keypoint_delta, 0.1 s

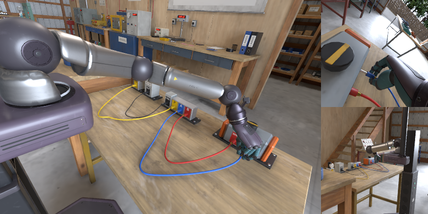R 354 415 413, 3 100 1, 63 -1 -78, 8, tips 15 33 125, 25 56 126, 7 55 126, -10 43 55, -22 41 50. Base. Camera 460, 4 49 87, 100 -9 0

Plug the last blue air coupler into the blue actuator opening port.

R504500504505499494495499507t502518494i498490496m499492496r500500500l500500500 B500500500
